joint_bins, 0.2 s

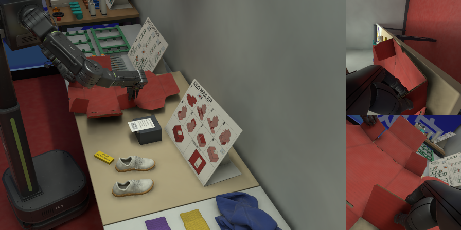R joints 29 55 -51 73 105 -59 -76, 444 -315 69, -12 3 -99, 32 95 -1, 0, tips 14 35 103, 18 44 106, 1 43 104, -11 38 102, -24 40 92. L joints 22 44 -90 118 -7 -27 -18, 270 4 65, 62 -21 -76, 33 95 0, 0, tips 14 -33 104, 17 -43 105, 3 -41 105, -10 -39 102, -23 -39 91. Torso joints 873. Base. Camera -369 -1810 1241, 47 64 -60, 82 -57 4

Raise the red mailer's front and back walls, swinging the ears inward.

109 147 131 165 116 165 133 0 128 128 128 128 128 128 128 128 128 128 128 128 128 128 128 167 121 107 128 187 117 124 0 128 128 128 128 127 129 128 128 128 128 128 128 128 128 128 128 128 128 128
